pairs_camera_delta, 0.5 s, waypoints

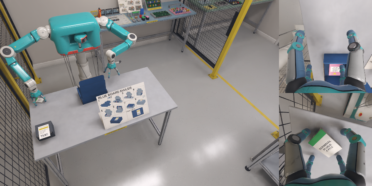R -927 66 1666, -5 68 73, 99 11 -3, 100, tips 0 -57 124, 56 0 124, 0 56 123, -56 0 123. L -270 -202 1776, -6 67 74, 95 27 -17, 126, tips 0 73 123, 72 0 124, 0 -72 124, -73 0 123. Base. Camera 2185, 5 -68 -74

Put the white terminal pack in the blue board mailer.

R: position x=+0 y=+0 z=+0 grip=-25 thumb thumb_x=+0 thumb_y=+14 thumb_z=+0 index index_x=-12 index_y=+0 index_z=+0 middle middle_x=+0 middle_y=-12 middle_z=+0 ring ring_x=+13 ring_y=+0 ring_z=+0 | L: position x=+0 y=+0 z=+0 thumb thumb_x=+0 thumb_y=+0 thumb_z=+0 index index_x=+0 index_y=+0 index_z=+0 middle middle_x=+0 middle_y=+0 middle_z=+0 ring ring_x=+0 ring_y=+0 ring_z=+0 | base forward=+0 left=+0 turn_left=+0.0
